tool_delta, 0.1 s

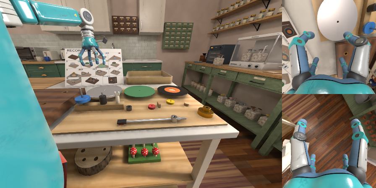R 530 15 -128, 43 87 24, 25 14 -96, 126, tips 0 -73 123, 72 0 123, 0 72 123, -72 0 123. L -266 50 560, 10 99 -12, 67 -16 -73, 94, tips 0 54 123, 54 0 123, 0 -54 123, -54 0 123. Base. Head 47 23. Camera 229, 0 39 92, 100 0 0

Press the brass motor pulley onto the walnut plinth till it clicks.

R500500500i500500500m500500500r500500500 L499499506501501500501t500500500i500500500m500500500r500500500 B501500500 E499500
